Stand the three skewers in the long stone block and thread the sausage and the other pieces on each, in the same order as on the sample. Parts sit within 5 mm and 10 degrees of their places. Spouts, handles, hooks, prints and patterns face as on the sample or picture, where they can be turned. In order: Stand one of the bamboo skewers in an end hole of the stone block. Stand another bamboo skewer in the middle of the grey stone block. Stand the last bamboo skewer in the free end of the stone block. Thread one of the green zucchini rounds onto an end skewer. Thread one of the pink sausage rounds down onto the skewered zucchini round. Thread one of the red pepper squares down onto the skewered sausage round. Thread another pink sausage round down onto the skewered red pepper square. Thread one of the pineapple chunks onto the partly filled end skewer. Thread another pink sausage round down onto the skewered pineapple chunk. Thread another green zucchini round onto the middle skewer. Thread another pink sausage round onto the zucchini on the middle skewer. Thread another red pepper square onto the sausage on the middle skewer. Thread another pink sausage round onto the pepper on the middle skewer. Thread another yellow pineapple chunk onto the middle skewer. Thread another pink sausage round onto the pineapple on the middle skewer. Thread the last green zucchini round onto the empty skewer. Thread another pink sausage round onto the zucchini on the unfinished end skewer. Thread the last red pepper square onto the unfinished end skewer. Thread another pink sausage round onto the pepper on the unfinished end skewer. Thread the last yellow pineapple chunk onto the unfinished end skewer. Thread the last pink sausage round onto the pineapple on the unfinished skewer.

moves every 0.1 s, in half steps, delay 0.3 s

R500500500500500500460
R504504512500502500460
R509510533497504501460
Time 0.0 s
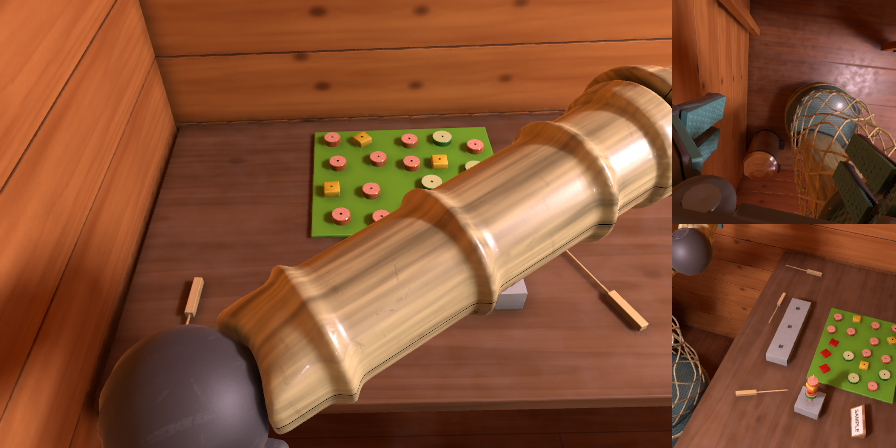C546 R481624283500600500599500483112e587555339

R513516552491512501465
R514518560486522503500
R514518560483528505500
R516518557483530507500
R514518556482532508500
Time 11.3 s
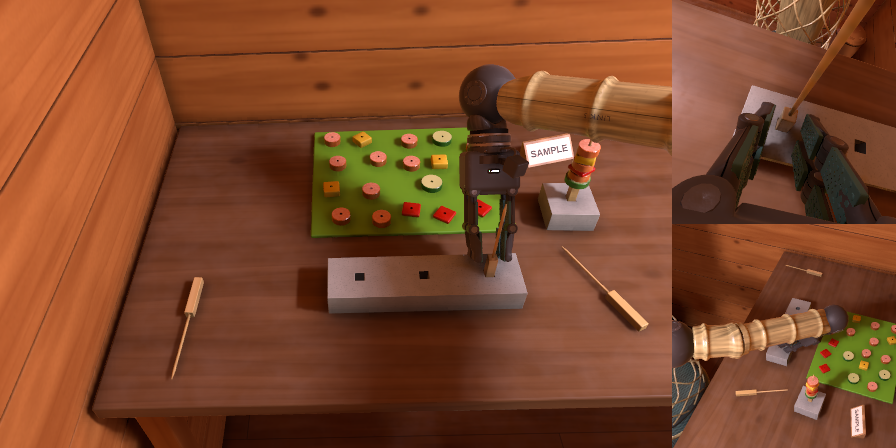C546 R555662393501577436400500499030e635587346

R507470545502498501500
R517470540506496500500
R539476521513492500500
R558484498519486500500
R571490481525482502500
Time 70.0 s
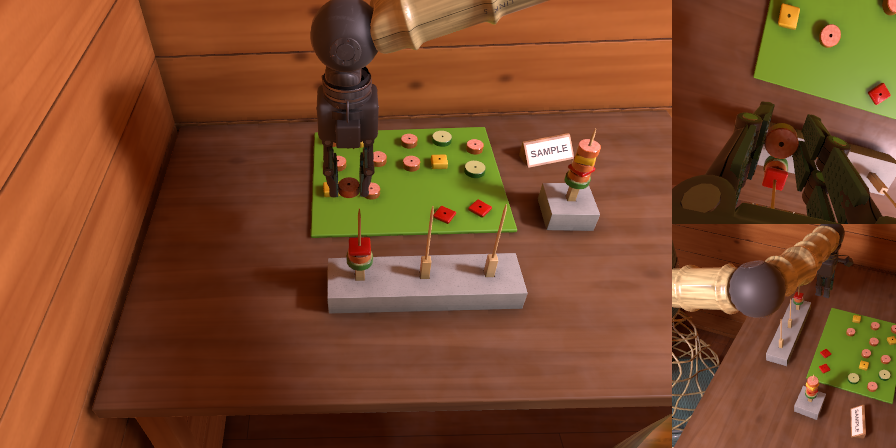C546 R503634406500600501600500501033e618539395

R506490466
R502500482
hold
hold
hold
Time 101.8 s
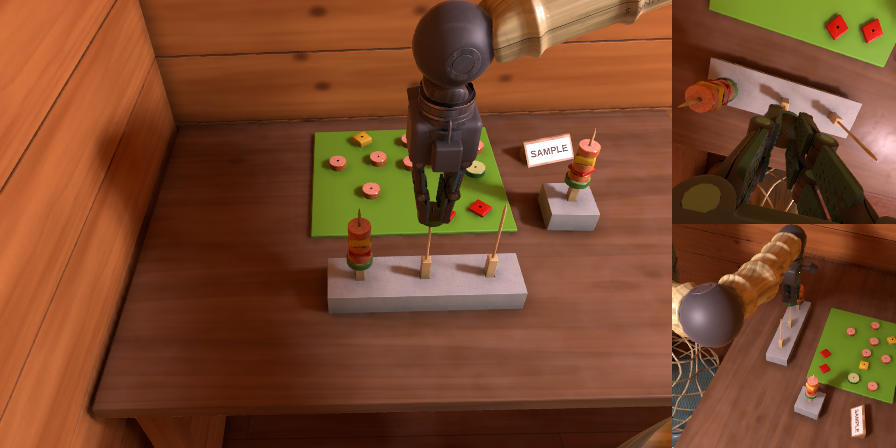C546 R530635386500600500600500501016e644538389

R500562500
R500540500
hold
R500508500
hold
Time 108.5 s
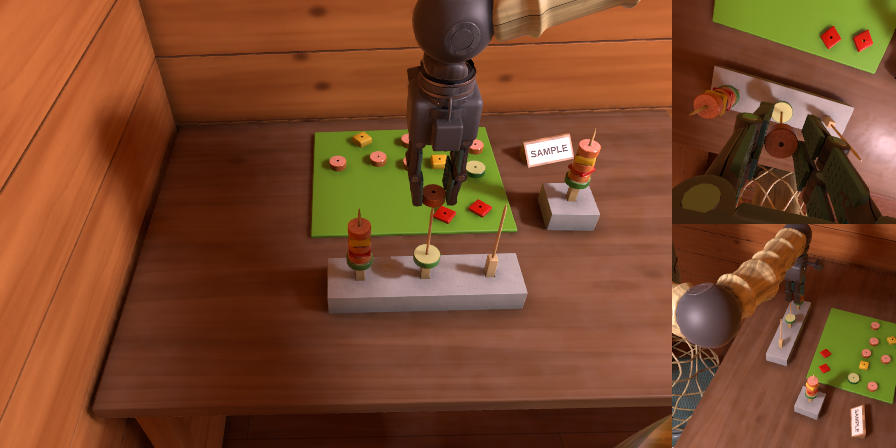C546 R530626389500600500600500501033e646535387

R500526500500500500506
R500518500
hold
hold
R499494497
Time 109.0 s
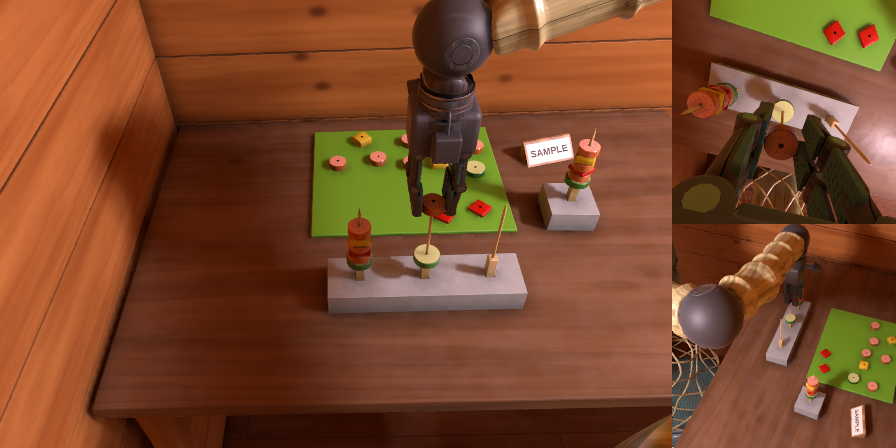C546 R530631389500600500600500501037e645537388

R499474491
R499454485
R500466487
hold
hold
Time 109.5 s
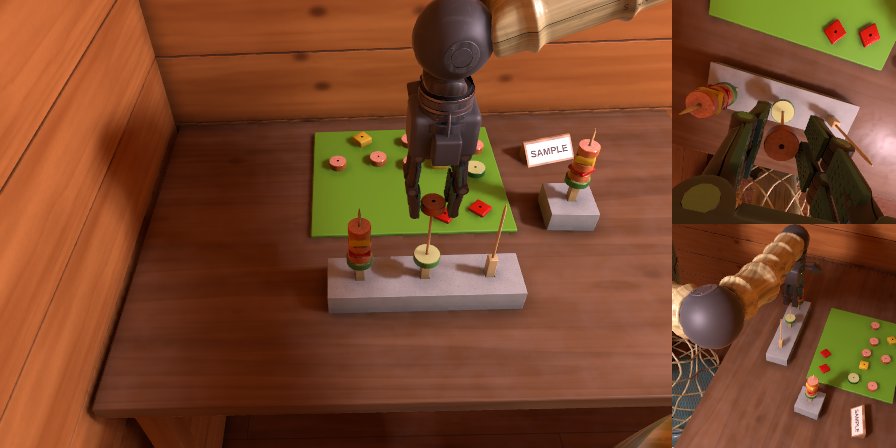C546 R530627388500600500600500501039e646534386

R499504502498500499477
R498500499
hold
hold
hold
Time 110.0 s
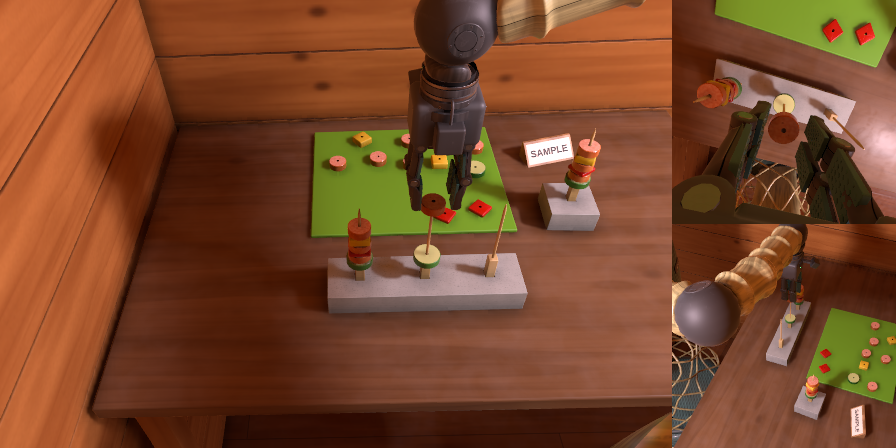C546 R530625387500600500600500501027e646534386

hold
hold
R500524500
R500552500
R500574500
R500586500
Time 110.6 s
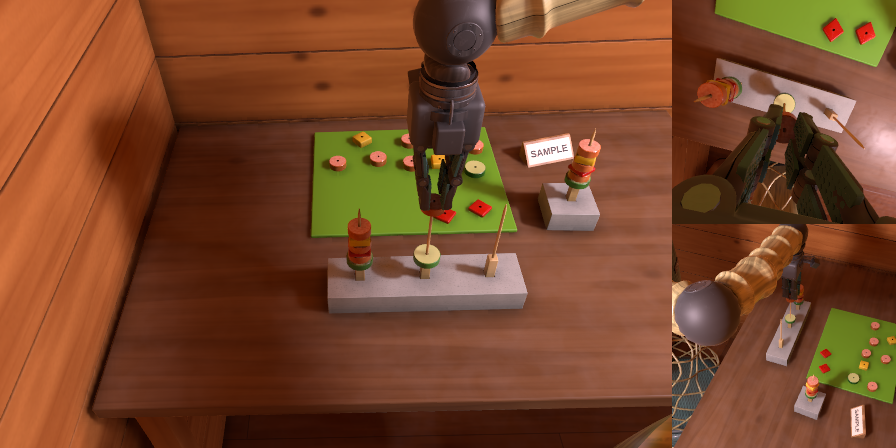C546 R530625387500600500600500501016e646535387

R500584500
R500572500e485536518
R500552500e491528514
R500534500e495518509
R501518498e497508503
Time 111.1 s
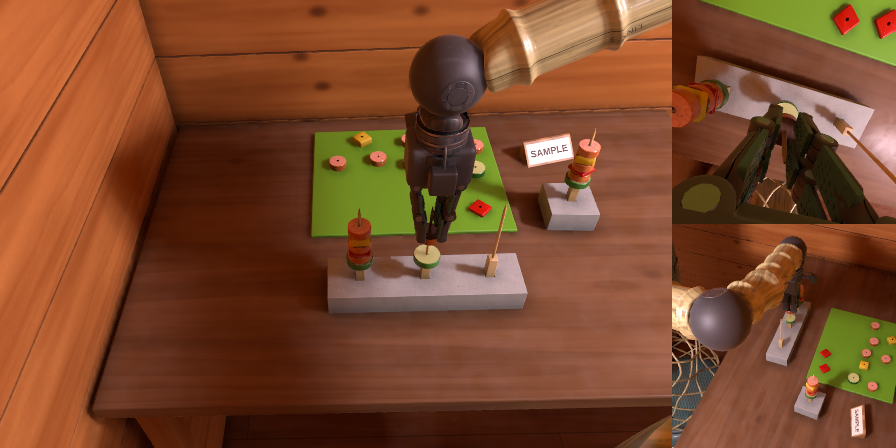C546 R530644387500600500600500501016e642543392

Re497506501
hold
hold
R501498504
R501492509500502500525
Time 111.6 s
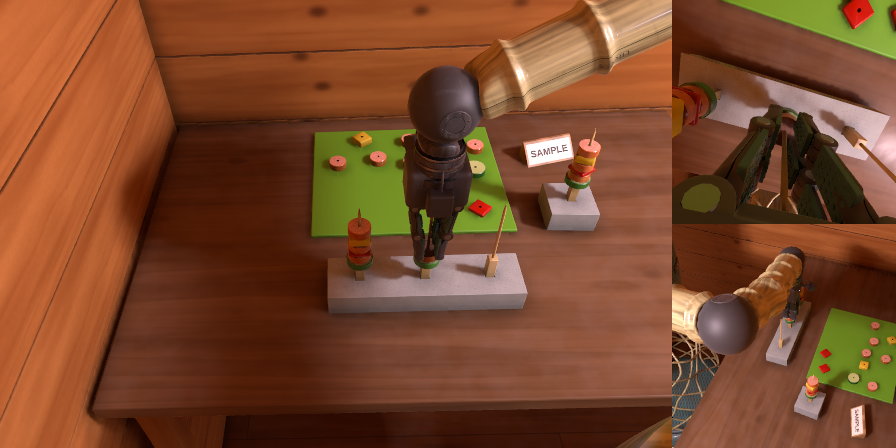C546 R530649386500600500600500501016e641545393

R500488530
R499488551
R503494563500506500500
R510502565500514500500
R518512562502524501500
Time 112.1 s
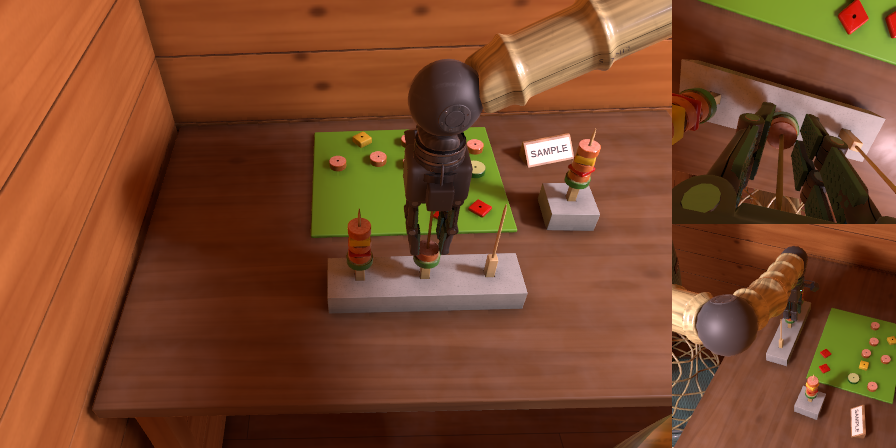C546 R530648391500600500600500500041e642545392

R524518558502532501500
R526522556500536500500
R529522555500536500500
R529522555503536499500
R527524554503536499500
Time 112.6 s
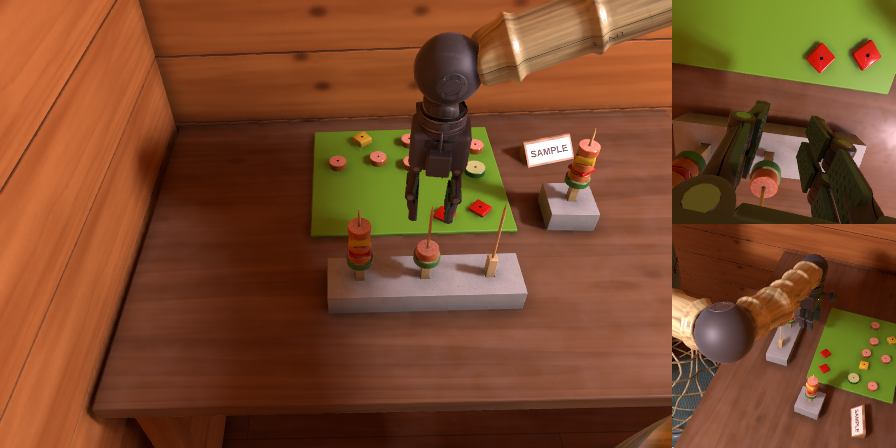C546 R535650408500600500598500480041e646548392

R525524549500532500500
R523524542500528500500
R517526530502520501500
R508524518502510501500
R503514510
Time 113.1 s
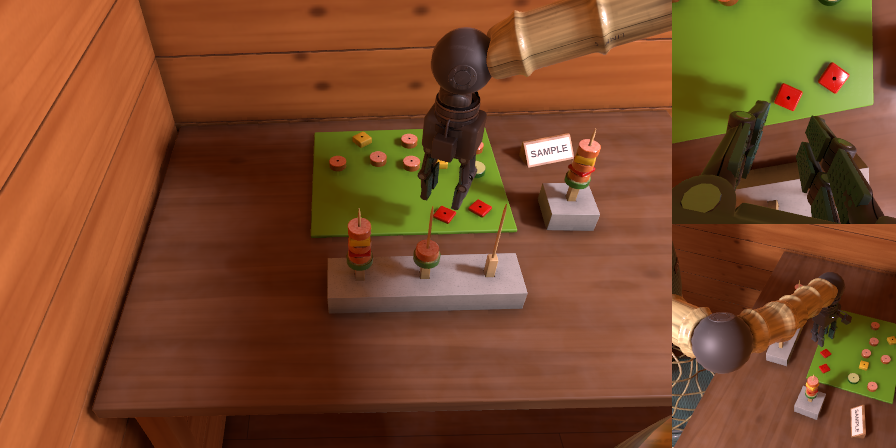C546 R543657423500600499586500449041e649552392

hold
hold
hold
hold
hold
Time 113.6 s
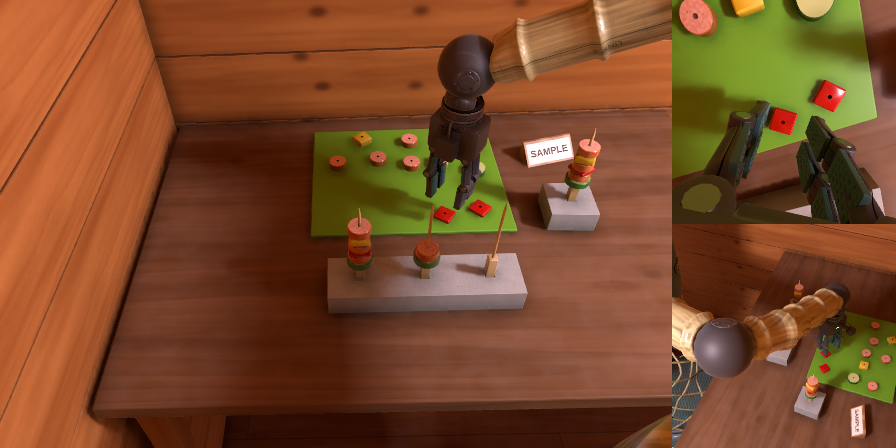C546 R545661427500600500582500443041e649553393

R498516495
R495534492
R496544494
R498544499
R498534499
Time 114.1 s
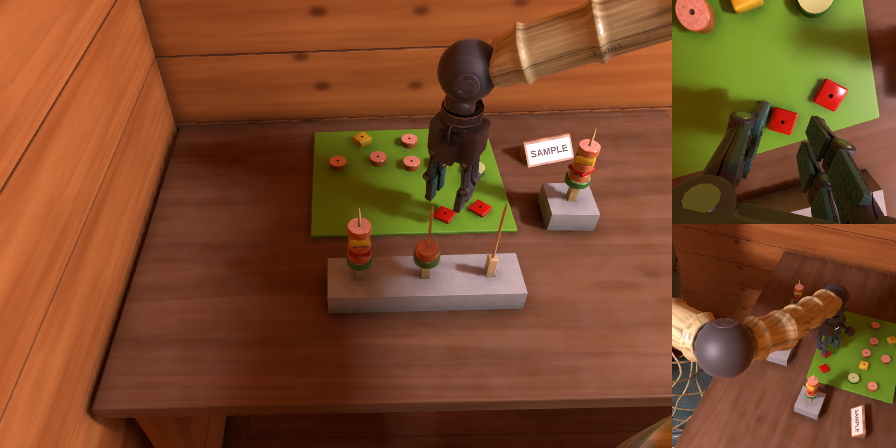C546 R544665426500600500582500443041e648555394

R499522497e496516505
Re504510501
hold
R500500500
R498500499500500500482
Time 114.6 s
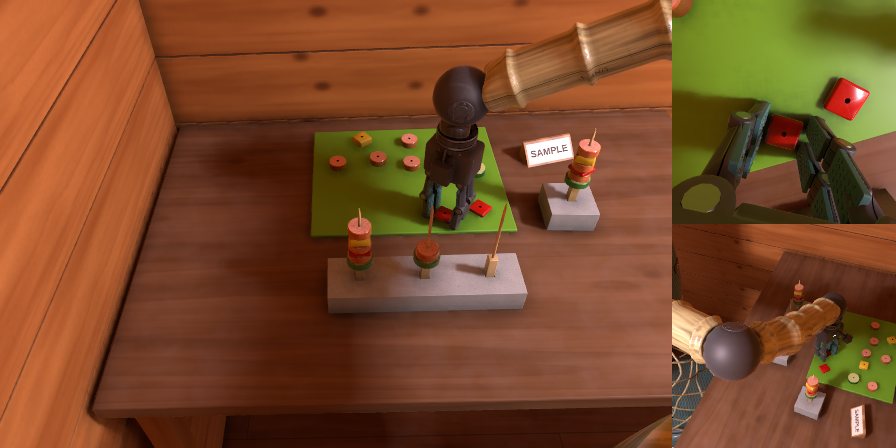C546 R544673426500600500582500443041e646559395

R498500499
hold
hold
R500496500
R501478498
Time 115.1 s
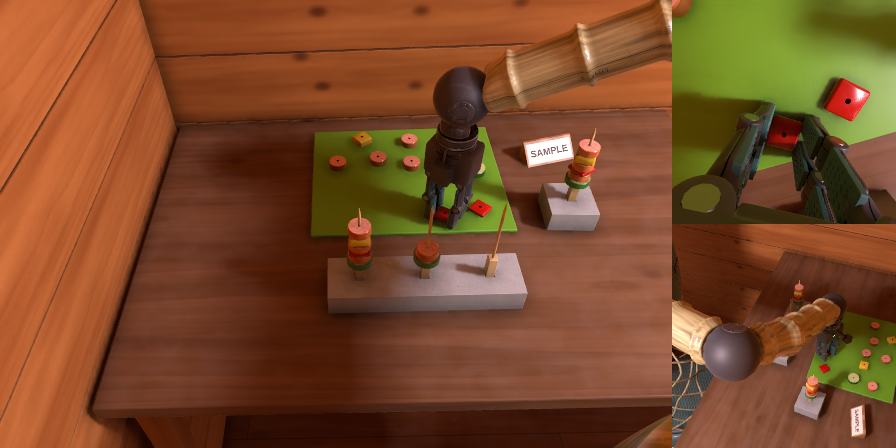C546 R544673426500600500582500443030e646559395

R498454495500498500500
R492430480500490500500
R485414465501478498500
R480414455501470498500
R479418446498466499500
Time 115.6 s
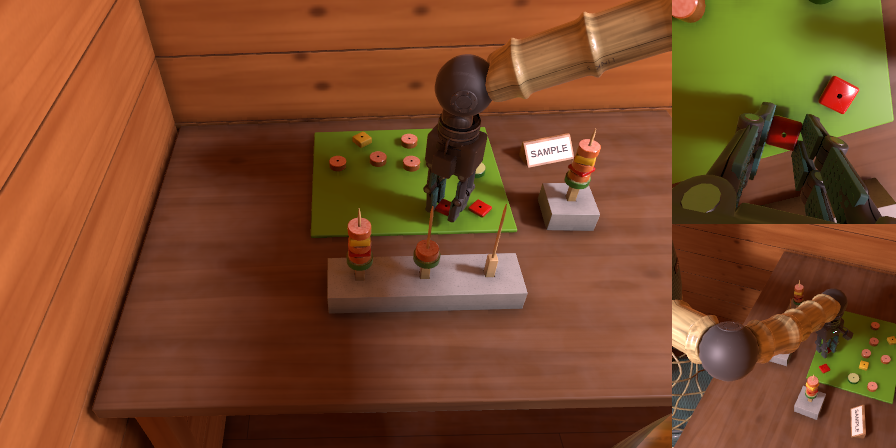C546 R543664424499600500584501446030e648555393

R477422441498464499500
R475422440498464499500
R474424437498464499500
R474428437498464499500
R476436438500470500500
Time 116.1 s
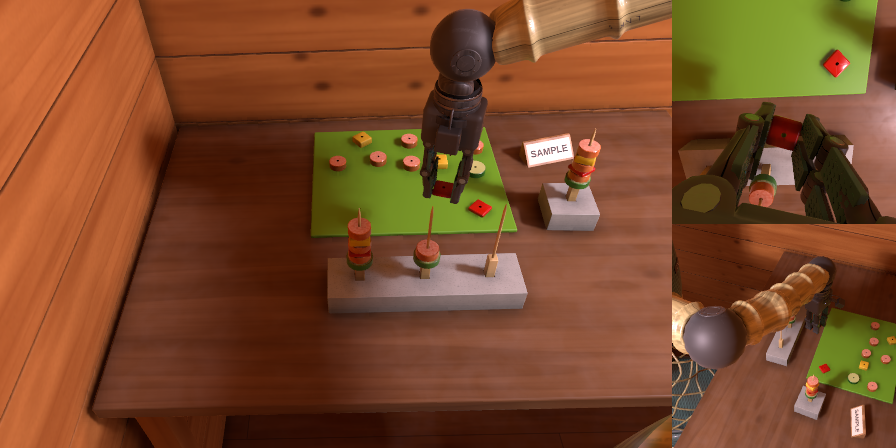C546 R538641409500600500597500475030e649544389

R478448443500476500500
R480470455498486499500
R484490467498494499500
R492498482
hold
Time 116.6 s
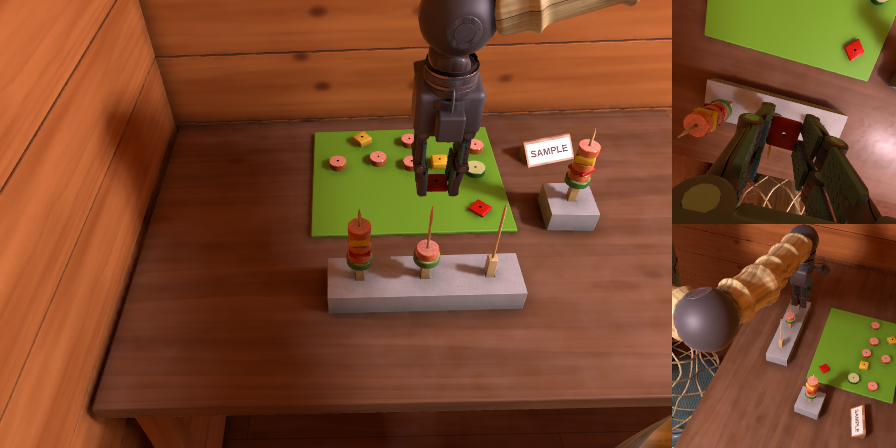C546 R531626394500600500600500500030e647535387

hold
hold
R498502487
R499502474e500500500
R499502474e499502502
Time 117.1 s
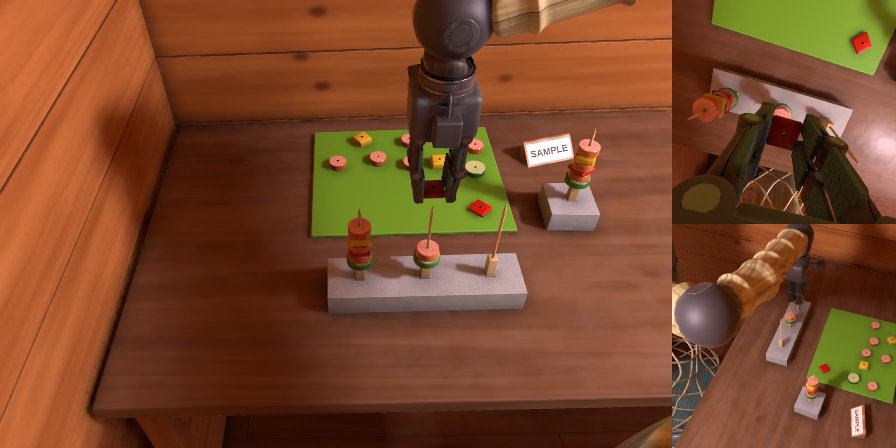C546 R530626392500600500600500501030e646535387

R500504483
R499508491
R499512497
R500514500
R500518500
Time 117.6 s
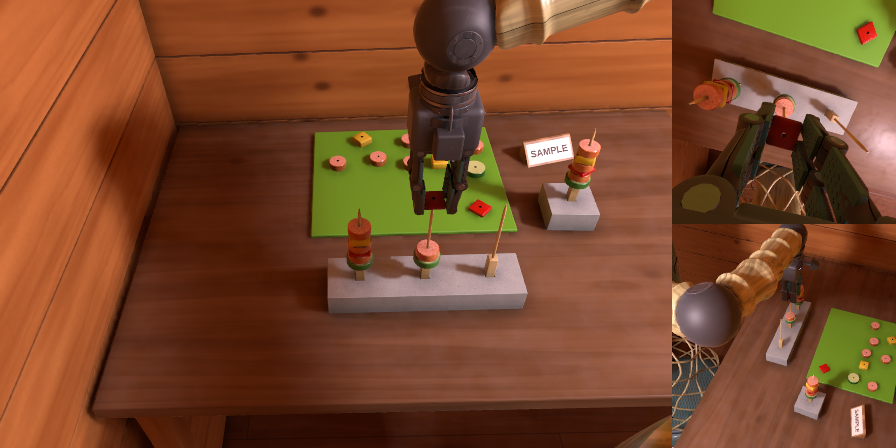C546 R530627387500600500600500501030e646535387

R500530500
R500546500
R500562500
R500572500
R500568500
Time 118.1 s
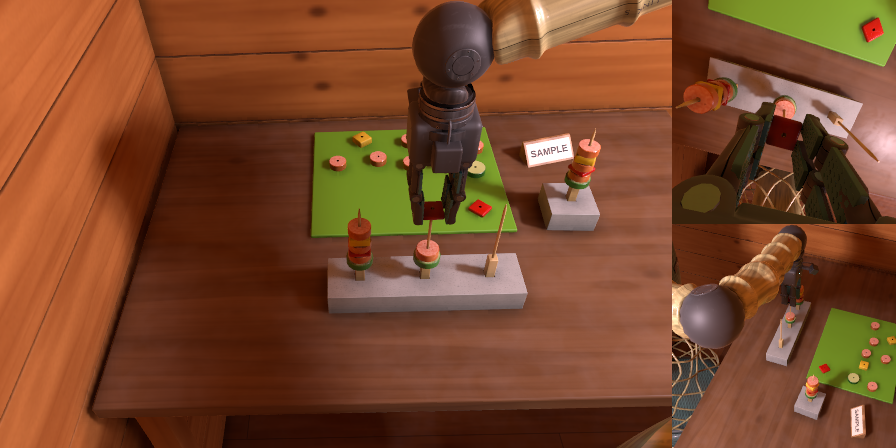C546 R530633386500600500600500501030e644538389

R500554500
R502540501
R500528500500500500510
R500514500500500500509
hold
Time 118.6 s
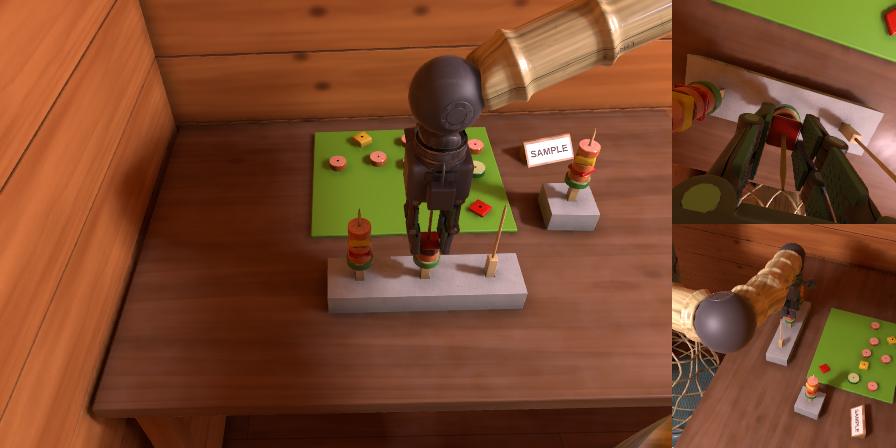C546 R530648386500600500600500501030e641544392

hold
hold
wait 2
R499496527500500500504
R497492556
R490494575
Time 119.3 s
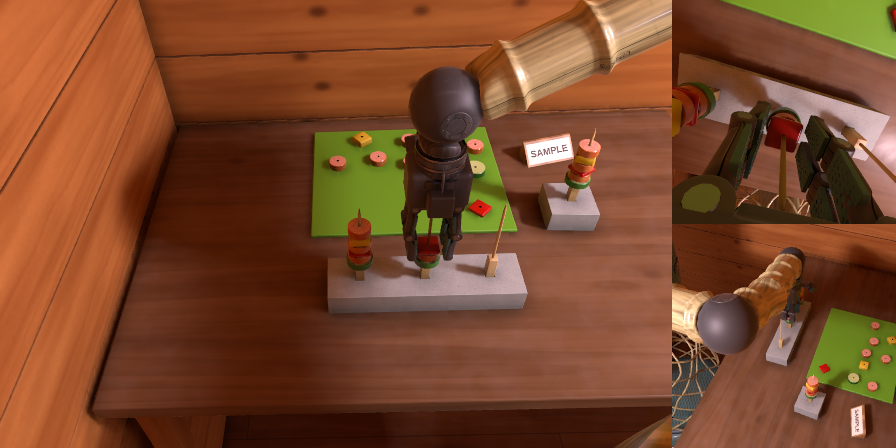C546 R530650387500600500600500501039e641544392

R478498584e481516510
R464504587e467518516
R457508591e451518518
R452512591e446520519
R452512591
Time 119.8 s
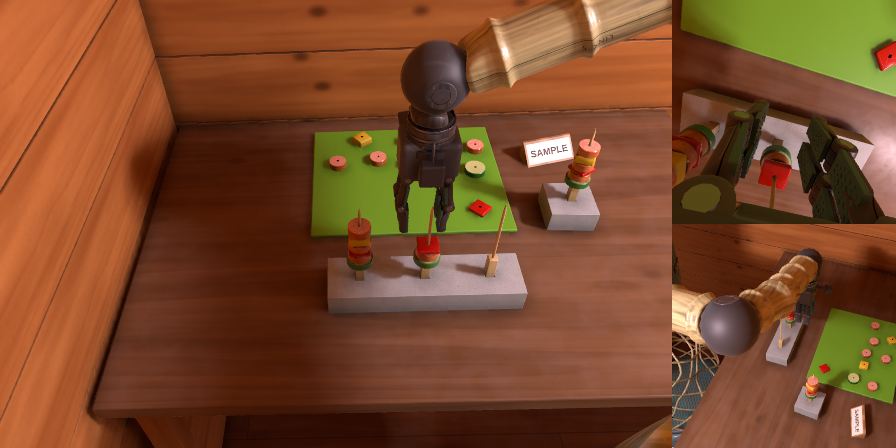C546 R527649404500600499600500501043e637547395

R452512591
R450512591
R449512588
R448514590
R450514591
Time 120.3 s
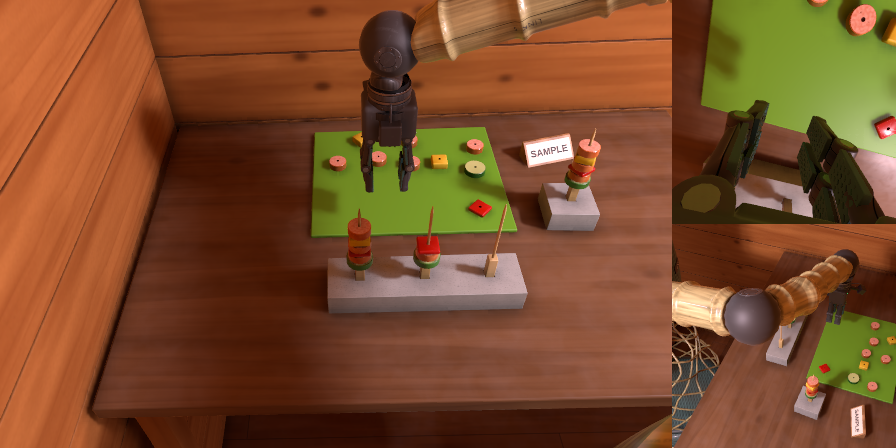C546 R514652430500600499600500501043e621554400

R451514589
R456514582
R462516569
R472518547
R484518526
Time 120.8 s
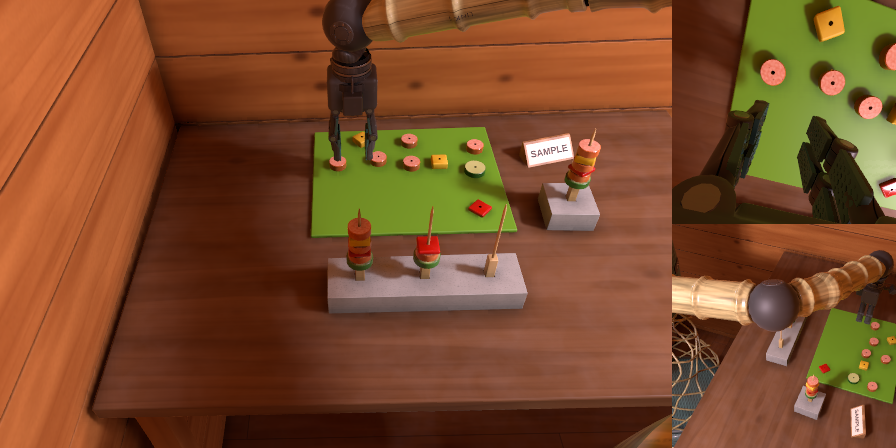C546 R501656455500600499600500501043e601564403

R494510511
hold
R499500497
hold
hold
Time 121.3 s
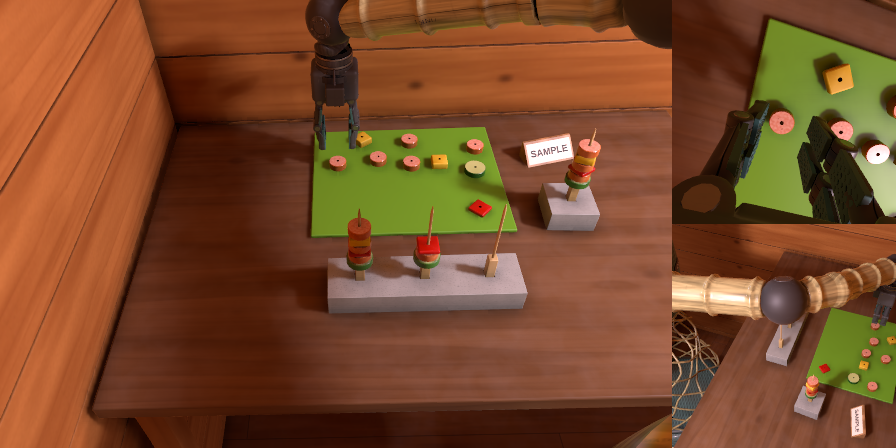C546 R496660464500600499600500501043e594568404

hold
hold
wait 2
R502518501
R502538501
R500550500
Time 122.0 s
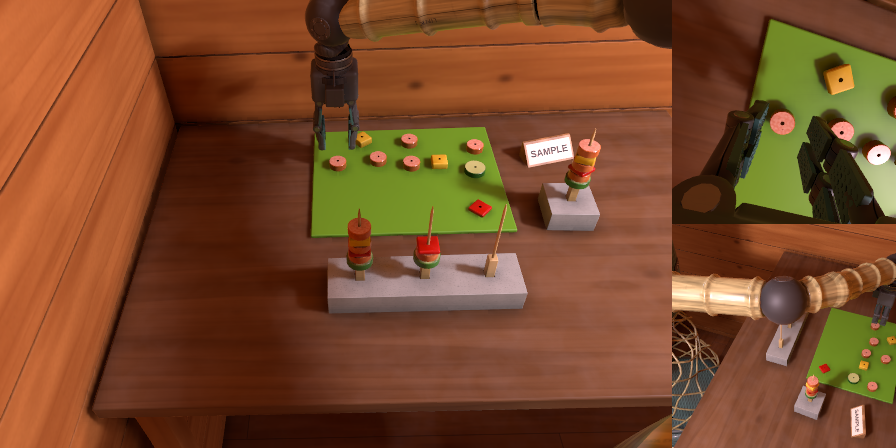C546 R496660464500600500600500501043e594568404

R500548500
R500536500
R500522500
R500508500
hold
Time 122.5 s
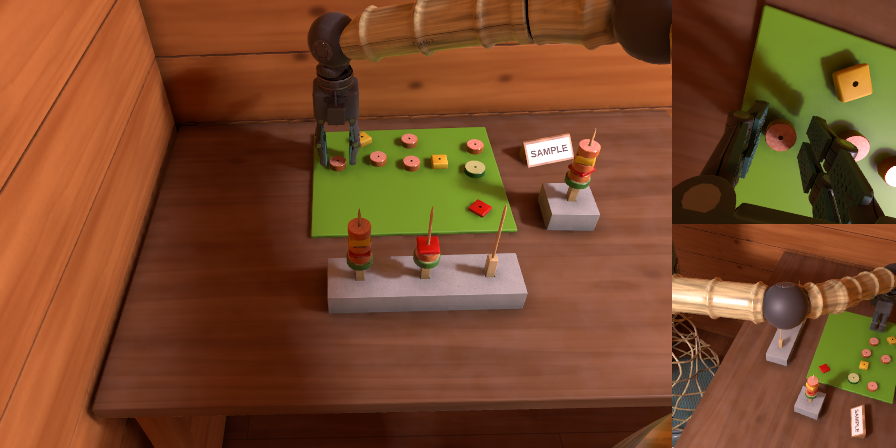C546 R496672464500600500600500501043e593575404

R500498500500500500489
hold
R498500499
hold
R501496498
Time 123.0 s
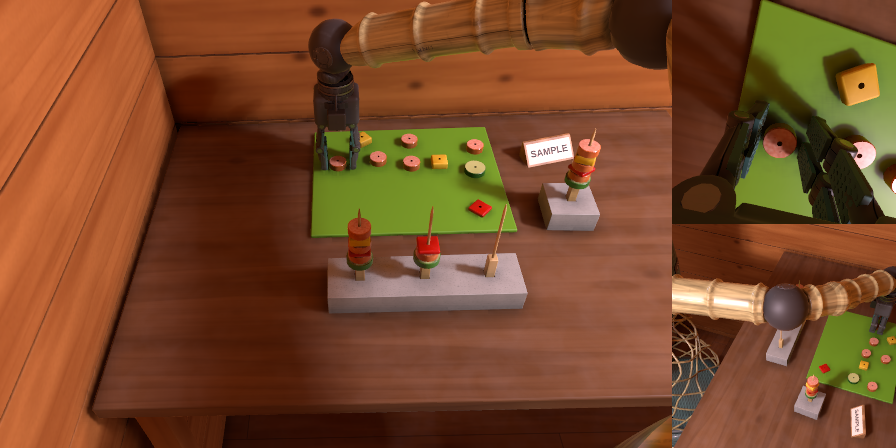C546 R497673464500600500600500501033e593575404

R501480498
R502458494
R511442476
R521436454
R531438437
R535442426
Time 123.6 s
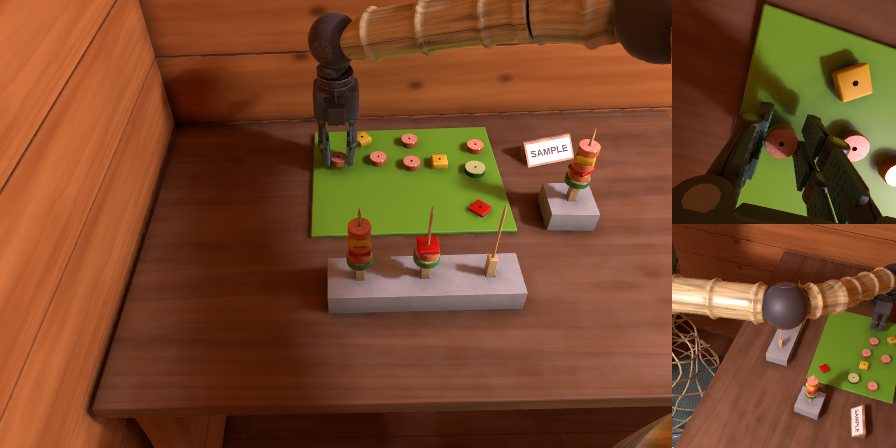C546 R497667463500600500600500501033e596570404

R537448420
R538450418
R541452417
R541452417
R541454417
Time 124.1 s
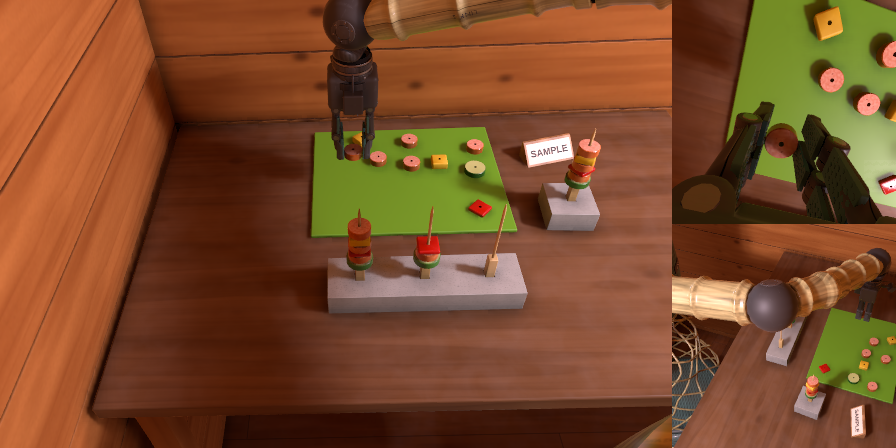C546 R506651444500600501600500501032e614555401

R539454416
R539456416
R539456414
R541456415
R541456417
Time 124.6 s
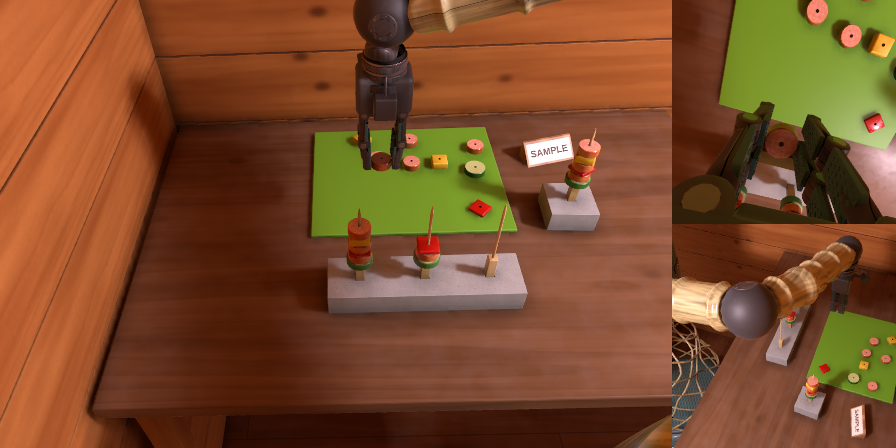C546 R517638422499600501600501501033e631545395

R536462424
R531472431
R523484447
R517494466
R509500482
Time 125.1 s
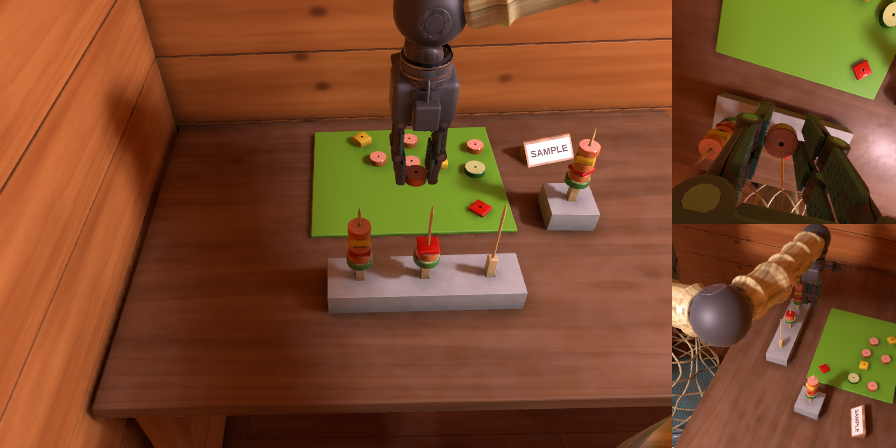C546 R528626400499600501600501501033e644537388

hold
hold
hold
R498500489
R497502478
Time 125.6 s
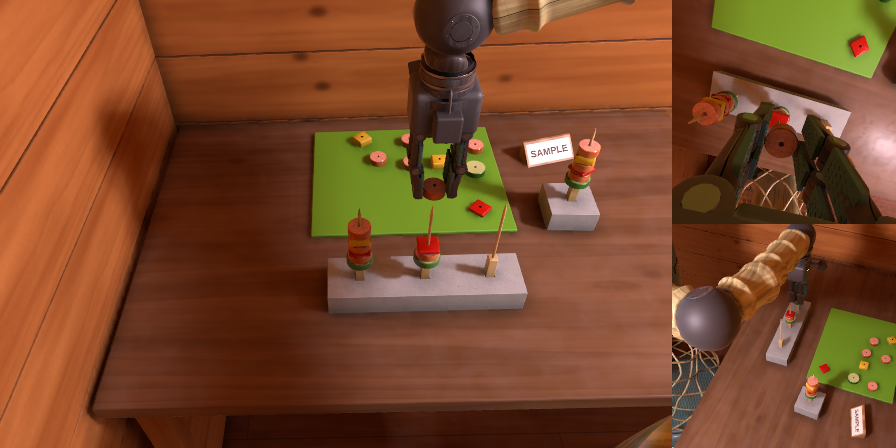C546 R531625393500600500600500501032e647536387

R497502478
R499504485
R499508491
R499512497
R498520499
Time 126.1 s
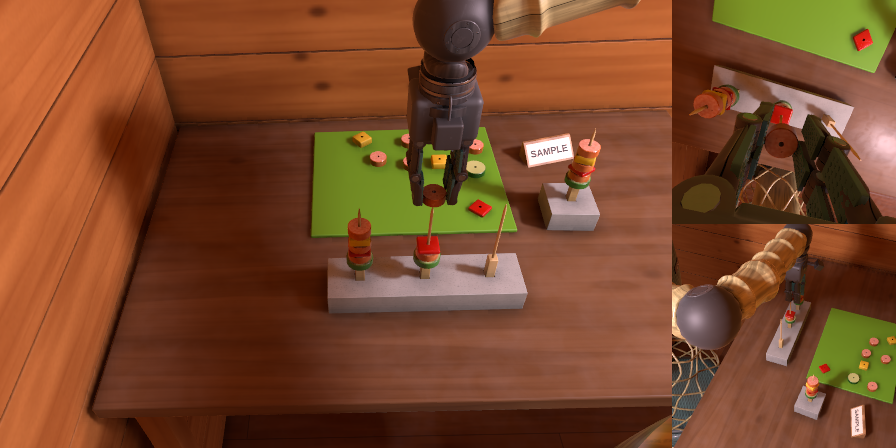C546 R530626389500600500600500501032e646536387

R500526500500500500506
R500518500
R500506500
hold
R499494497
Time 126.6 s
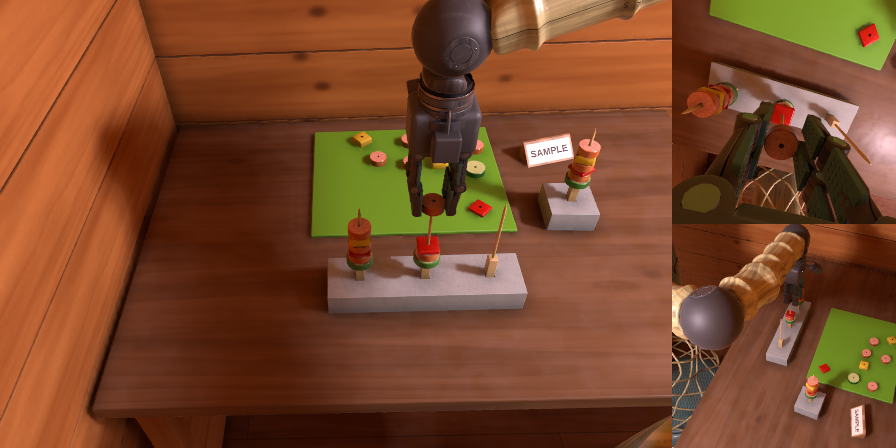C546 R530631389500600500600500501038e645538388

R499474491
R499454485
R500466487
R500490494
hold
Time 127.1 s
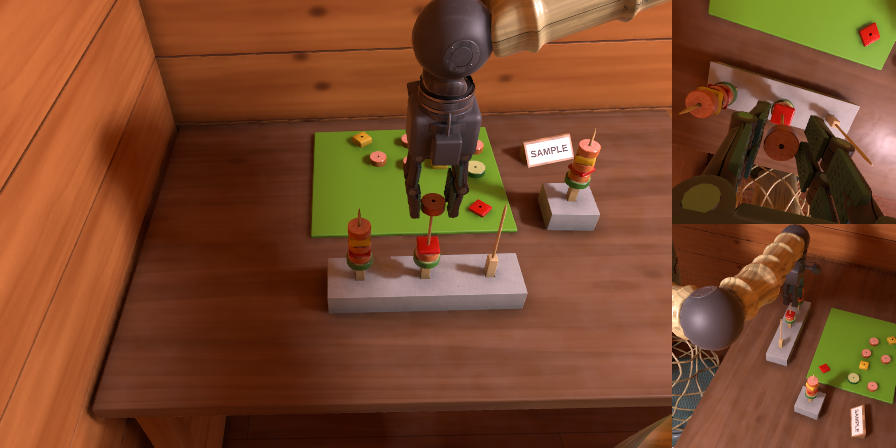C546 R530627388500600500600500501039e646535387

R499502502500500500477
R498500499
hold
hold
hold
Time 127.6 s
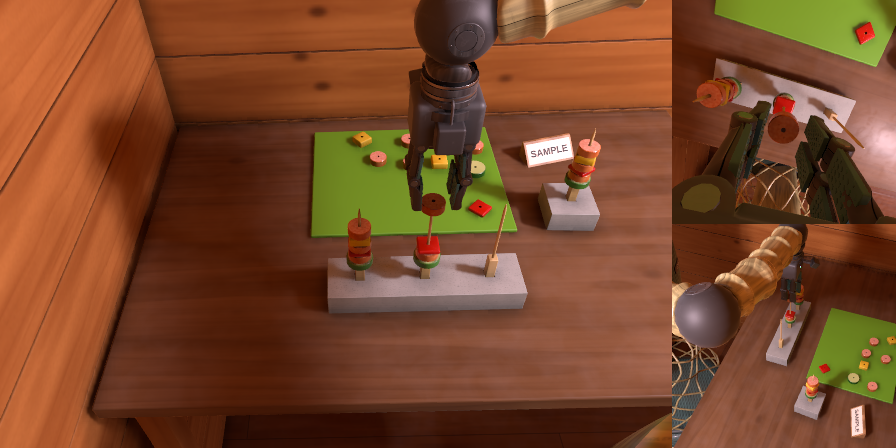C546 R531624387500600500600500501027e646535386

hold
hold
R500518500
R500540500
R500560500
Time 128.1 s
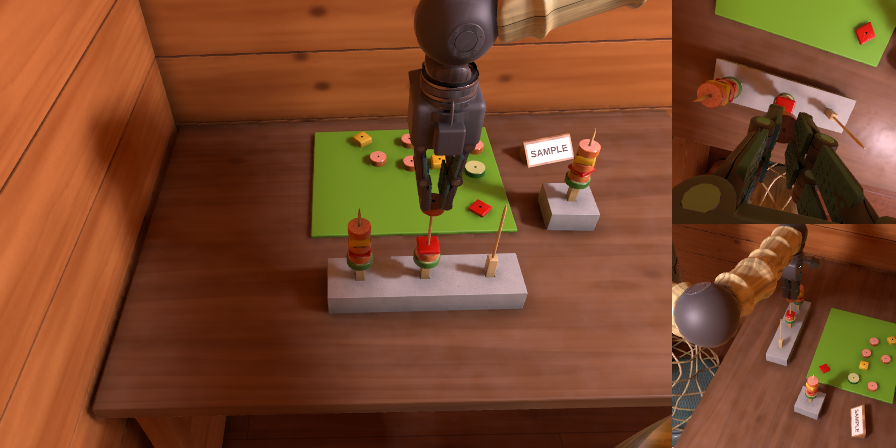C546 R530624387500600500600500501016e646535386

R500572500
R500570500
R500558500
R501542498
R500526500
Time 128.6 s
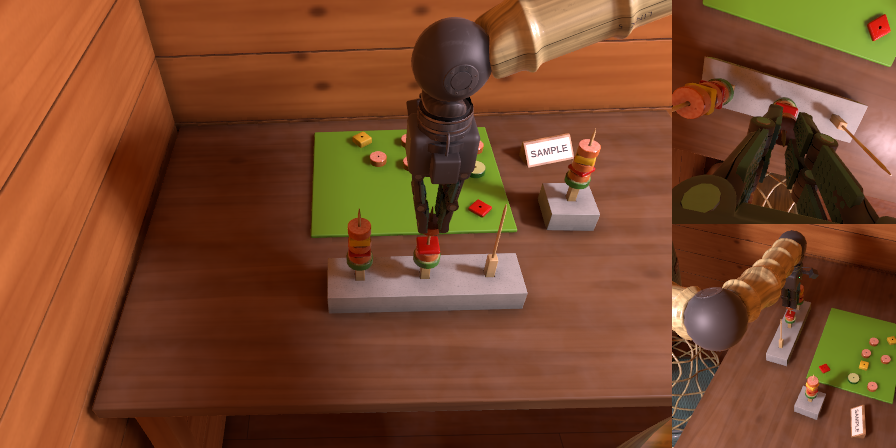C546 R530639387500600500600500501016e644540390

R500514500
R500508500
hold
hold
R501500503
R501494509500500500523
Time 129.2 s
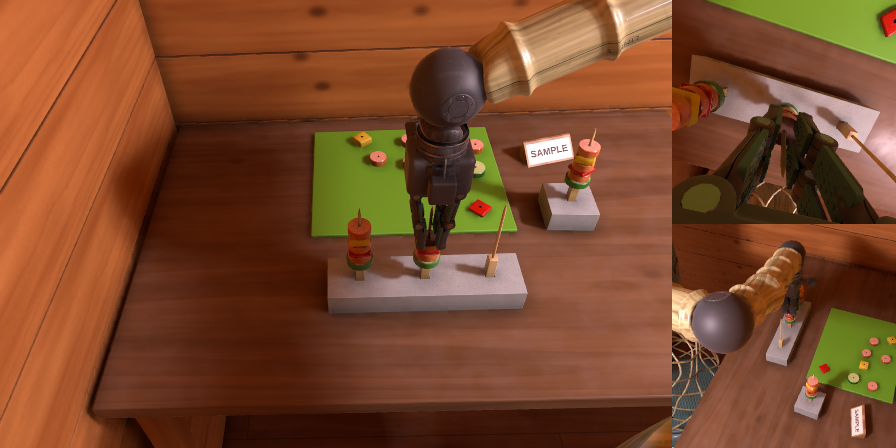C546 R530644386500600500600500501016e642542391

R500488530
R498488552
R493496574500498500500
R485502590500494500500
R478508596501486498500
R475514599501480498500
